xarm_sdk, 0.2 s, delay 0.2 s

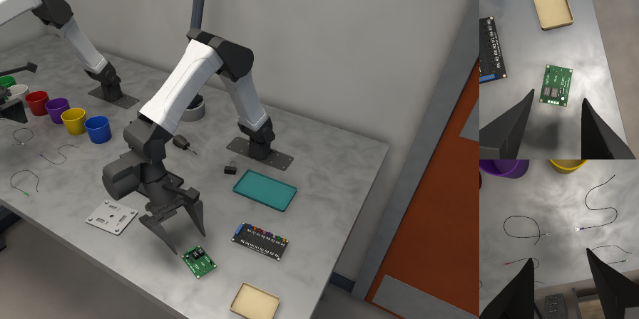R 397 -296 968, 1 3 -100, 2 100 3, 75. L 455 342 911, 15 49 -86, 93 -36 -4, 68. Camera 800 672 1549, -65 -38 -66, -52 86 1
right.set_servo_cartesian([396.9, -295.8, 967.7, 178.1, 0.3, 178.6])
right.set_gripper_position(850)
left.set_servo_cartesian([455.1, 342.2, 911.1, -177.2, -30.7, 67.4])
left.set_gripper_position(771)

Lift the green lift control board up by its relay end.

left.set_servo_cartesian([454.1, 341.9, 900.0, -177.6, -30.7, 67.2])
